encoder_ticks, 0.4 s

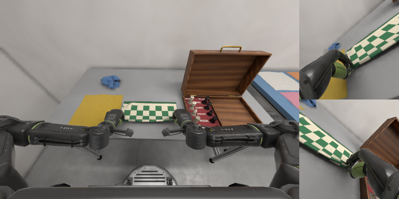R joints 58 51 -95 140 -1 -89 93, 389 -150 22, 30 -1 -95, 95 -1 30, 0, tips 16 42 123, 24 55 125, 6 54 124, -10 41 58, -22 41 52. L joints 65 54 -104 141 0 -85 98, 389 161 21, 30 0 -96, -96 1 -30, 0, tips 16 -42 123, 24 -55 125, 6 -53 124, -10 -42 58, -22 -41 52. Torso joints 344. Base. Head 0 49. Camera 99 0 530, 66 0 -75, 0 -100 0
2705,2633,963,3644,2040,1033,3110,0,16,42,123,24,55,125,6,54,124,-10,41,58,-22,41,52,2791,2666,868,3650,2046,1078,3158,0,16,-42,123,24,-55,125,6,-53,124,-10,-42,58,-22,-41,52,344,0,0,2048,2047,2602

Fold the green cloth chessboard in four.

2707,2634,967,3646,2053,1032,3108,20,15,29,124,24,65,125,6,65,125,-10,40,66,-22,40,59,2794,2667,872,3653,2061,1078,3155,19,15,-29,124,24,-63,126,6,-64,125,-10,-41,64,-21,-39,59,344,0,0,2048,2047,2602
